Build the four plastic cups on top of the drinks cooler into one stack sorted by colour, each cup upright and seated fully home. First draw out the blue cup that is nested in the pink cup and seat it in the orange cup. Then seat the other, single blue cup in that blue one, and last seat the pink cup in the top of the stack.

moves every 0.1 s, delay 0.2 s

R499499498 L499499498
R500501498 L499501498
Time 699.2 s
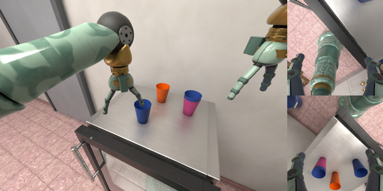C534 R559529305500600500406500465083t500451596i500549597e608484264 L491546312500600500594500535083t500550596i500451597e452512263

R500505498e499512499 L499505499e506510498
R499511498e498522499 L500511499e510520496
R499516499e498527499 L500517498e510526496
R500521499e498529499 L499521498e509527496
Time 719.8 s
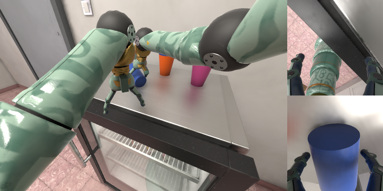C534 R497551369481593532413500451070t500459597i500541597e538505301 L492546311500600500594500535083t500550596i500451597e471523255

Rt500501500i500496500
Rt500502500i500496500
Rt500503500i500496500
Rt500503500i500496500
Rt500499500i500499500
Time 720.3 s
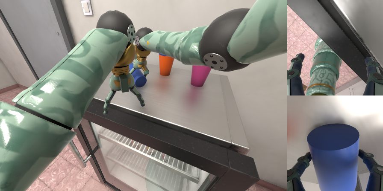C534 R497551369481593532413500451061t500464596i500535597e538505301 L492546311500600500594500535083t500550596i500451597e471523255

Rt500504500i500492500
Rt500509500i500486499
R500498497i500487500
R504491493t500511500i500486499
R510484486500501500500i500486499
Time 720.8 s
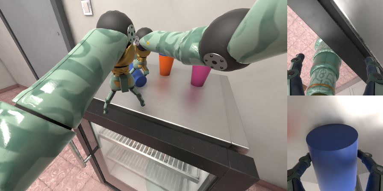C534 R497551369481593532413500451057t500465596i500533597e538505301 L492546311500600500594500535083t500550596i500451597e471523255

R520486474500502500500
R530492464500502500500
R534497458500503500500
R534499457500503500500
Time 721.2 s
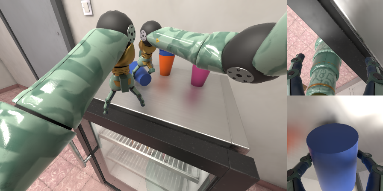C534 R503546361482593533412500452056t500466596i500533597e548509298 L492546311500600500594500535083t500550596i500451597e471523255

R532501459500502500500
R529504463500502500500
R520509474
R510513486500501500500
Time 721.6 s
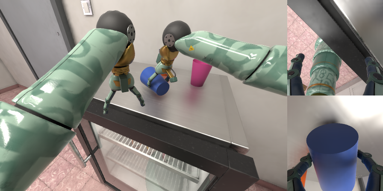C534 R518547344483593534410500456056t500466596i500533597e569514287 L492546311500600500594500535083t500550596i500451597e470523255

R504509494
hold
hold
hold
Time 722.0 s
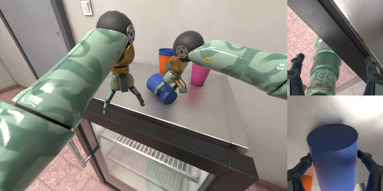C534 R523551339484593534410500457056t500466596i500533597e576515281 L492546311500600500594500535083t500550596i500451597e470522255

Rt500505500i500493500
Rt500499500i500500501
Rt500498500i500502500
Rt500496500i500504500
Rt500491500i500510500
Rt500488500i500515499
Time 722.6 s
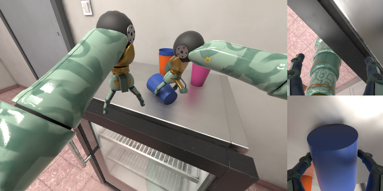C534 R523551339484593534410500457060t500464596i500535597e576515281 L492546311500600500594500535083t500550596i500451597e470522255

Rt500491500i500512499
Rt500494500
Ri500502500
Rt500499500
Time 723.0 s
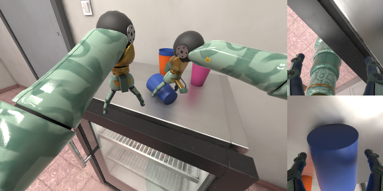C534 R523551339484593534410500457083t500451596i500549596e576515281 L492546311500600500594500535083t500550596i500451597e470522255

R498492501499500499500
R497479504496500498500
R496473508492500496500
R495475511488500494500
R493479513485500493500
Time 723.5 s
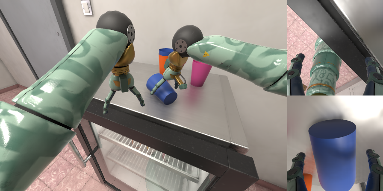C534 R522547340485594531410500457083t500450597i500550597e575514284 L492546311500600500594500535083t500550596i500451597e470522255

R492484513484500493500
R491487515484500492500e469479529
R491490517483499492500e467473529
R490491519484499493500e462469527
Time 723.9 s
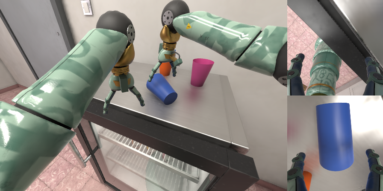C534 R520538345495599511410500457083t500450597i500549597e564509295 L492546311500600500594500535083t500550596i500451597e470522255

R489493521486500493500e454466523
R492495516490501495500
R497497506
R500498499499500499500
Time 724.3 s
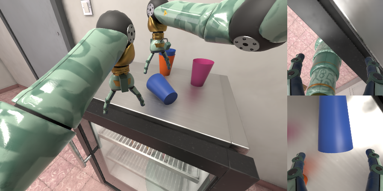C534 R516535353506599487410500456083t500450597i500549597e548496306 L492546311500600500594500535083t500550596i500451597e470523255

hold
hold
R500510496
R501520494
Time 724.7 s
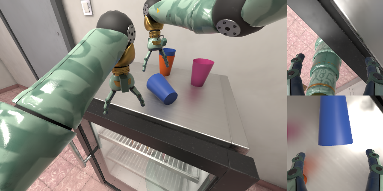C534 R515534355508598483410500457083t500450597i500549597e543492308 L492546311500600500594500535083t500550596i500451597e471523255

R502525493
R502526493
R502522494
R501516495
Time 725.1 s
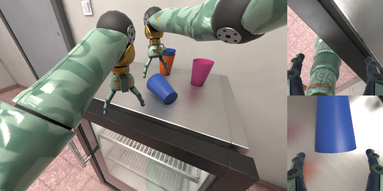C534 R516542354508598483410500457083t500450597i500549597e544495306 L492546311500600500594500535083t500550596i500451597e471523255

R500507496
R500501497
R500499498
hold
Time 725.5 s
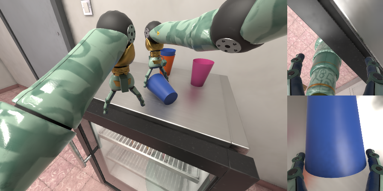C534 R516549353509598483410500457083t500450597i500549597e543498305 L492546311500600500594500535083t500550596i500451597e471523255

Rt500504500i500495500
Rt500505500
Ri500495500
Rt500504500i500496500
Rt500504500i500496500
Ri500496500
Rt500500501i500497500
Rt500505502i500490502
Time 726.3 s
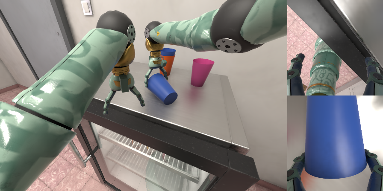C534 R516549353508598483410500457075t500457597i500543597e543498305 L492546311500600500594500535083t500550596i500451597e471523255

Rt500510502i500483502
Rt500513502i500481502
R500497498t500513501i500480501
R501487500501500501500t500513501
R501474503503500501500
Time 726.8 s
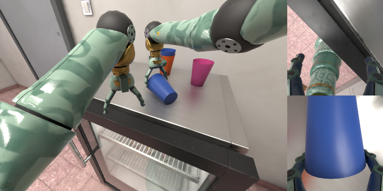C534 R516549353508598483410500457072t500458597i500541597e543498305 L492546311500600500594500535083t500550596i500451597e471523255

R502464505509500503500
R503458505514501505500
R504459504517501507500
R503463504517501507500
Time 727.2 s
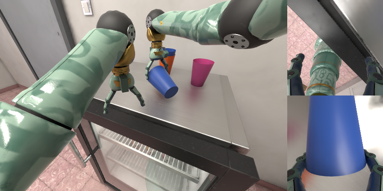C534 R517540355506599489410501457070t500459597i500540597e548497306 L492546311500600500594500535083t500550596i500451597e471523255

R502468504517501507500
R502470505518502507500
R503471505518502507500
R503473505517501506500
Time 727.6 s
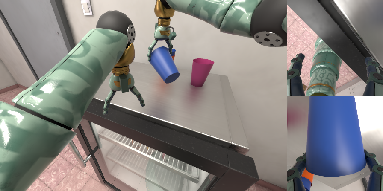C534 R518524358495599514409502459070t500459597i500540597e560496304 L492546311500600500594500535083t500550596i500451597e470523255

R503474507517501506500
R504475508518501507500
R504476509518501507500e510503494
R505477511517502507500
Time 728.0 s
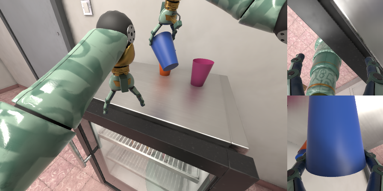C534 R519512362486591540408503461070t500459597i500540597e567495302 L492546311500600500594500535083t500550596i500451597e470523255

R505479513517502507500
R506480515518501507500
R507483518518501506500
R508486521518501506500
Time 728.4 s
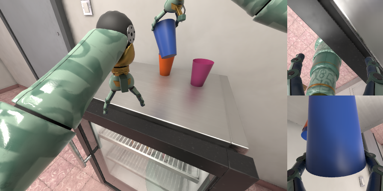C534 R521502368478575562407502464070t500459597i500540597e572496300 L492546311500600500594500535083t500550596i500451597e470523255

R510491525518502507500
R511495529518502507500
R513499534517501507500
R513503537516501506500
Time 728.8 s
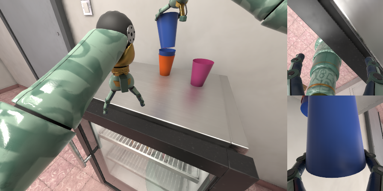C534 R525496378472553580406501467070t500459597i500540597e574497298 L492546311500600500594500535083t500550596i500451597e470523255

R512509532511501504500
R509513524506501502500
R504509512
hold
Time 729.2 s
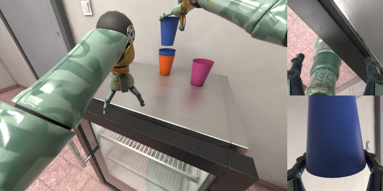C534 R530498394470533590405500468070t500459597i500540597e570499299 L492546311500600500594500535083t500550596i500451597e470523255

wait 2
R500499498
hold
R499505498
R499516498
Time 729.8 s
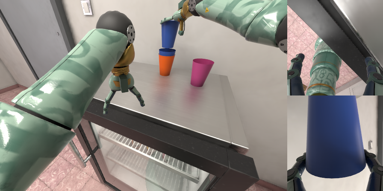C534 R532500397470531590405500469070t500459597i500540597e568499300 L492546311500600500594500535083t500550596i500451597e470523255

R499527498
R499536498
R499538499
R499535499
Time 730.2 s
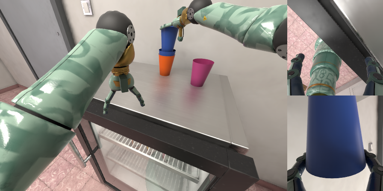C534 R532507397470531590405500469070t500459597i500540597e567501299 L492546311500600500594500535083t500550596i500451597e470523255

R499527498
R499519497
R500510497
R499503498
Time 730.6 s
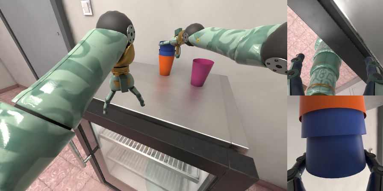C534 R532523398470531590405500469070t500459597i500540597e563505298 L492546311500600500594500535083t500550596i500451597e470523255

R499500498t500511501i500479501
R499500498499500500500
hold
hold
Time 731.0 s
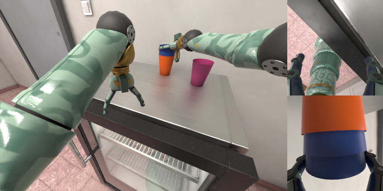C534 R532525398470530591405500469070t500459597i500540597e562506298 L492546311500600500594500535083t500550596i500451597e470523255

Rt500506501i500490501
Rt500501500i500500501
Rt500498500i500502500
Rt500496500i500504500
Rt500492500i500506500
